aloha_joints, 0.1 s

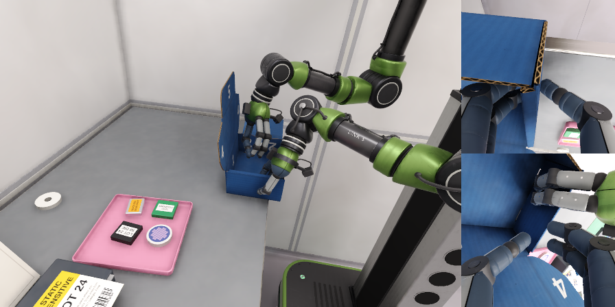R joints -22 -4 110 -2 -86 -96, 437 9 114, -3 65 -76, -56 62 56, 18, tips 0 -17 146, 12 19 147, -12 17 147. L joints -42 -11 105 -41 -101 -47, 399 68 38, 38 -9 -92, 4 100 -8, 6, tips 0 10 144, 12 -14 146, -12 -12 147. Torso joints 752. Base. Camera 412 665 512, 11 -84 -53, -98 -17 6
[-0.726, -0.197, 1.827, -0.710, -1.762, -0.818, 0.05, 0.000, 0.010, 0.144, 0.012, -0.014, 0.146, -0.012, -0.012, 0.147, -0.377, -0.078, 1.928, -0.027, -1.493, -1.674, 0.15, 0.000, -0.017, 0.146, 0.012, 0.019, 0.147, -0.012, 0.017, 0.147, 0.752, 0.000, 0.000, 0.000]

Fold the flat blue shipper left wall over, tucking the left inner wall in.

[-0.725, -0.197, 1.825, -0.710, -1.761, -0.816, 0.00, 0.000, 0.006, 0.142, 0.012, -0.012, 0.145, -0.012, -0.006, 0.145, -0.400, -0.075, 1.902, 0.035, -1.475, -1.502, 0.06, 0.000, -0.011, 0.146, 0.012, 0.013, 0.147, -0.012, 0.011, 0.147, 0.752, 0.000, 0.000, 0.000]
